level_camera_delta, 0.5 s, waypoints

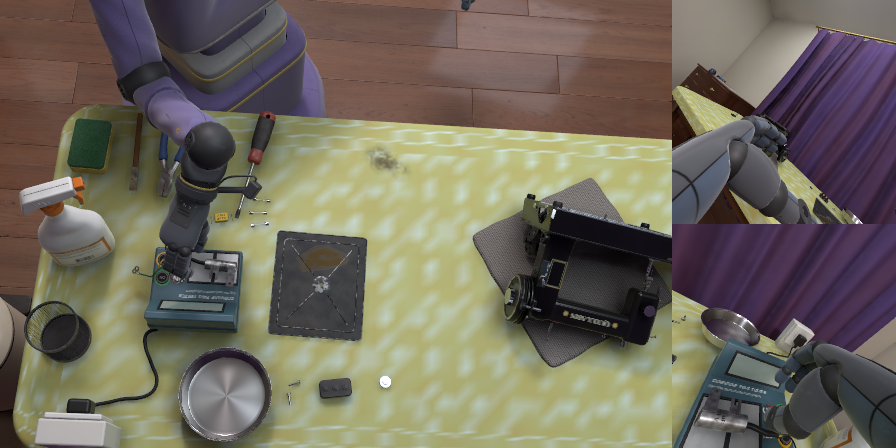R -148 1194 370, -3 98 -21, -46 -20 -86, 30, tips 17 17 106, 26 63 107, 7 63 107. L 277 1139 871, -52 4 -85, -82 22 52, 83, tips 17 11 104, 26 -92 107, 7 -92 107. Camera 1302, 7 94 34, 100 -7 0

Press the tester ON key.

R462505481460485522501t500500500i500501500m500500500 L500500500500500500500
